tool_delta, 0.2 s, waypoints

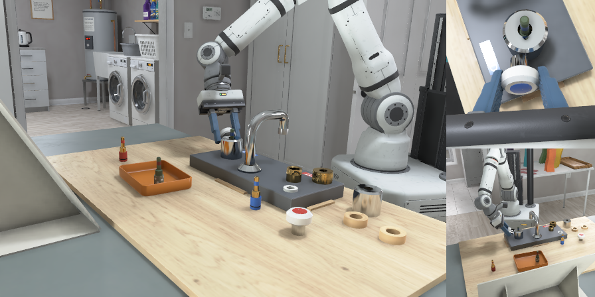R 17 241 1022, 20 83 -52, -94 0 -35, 41. Camera 1117, 1 26 97, 100 -3 0

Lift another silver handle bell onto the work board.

R505501488502498504490
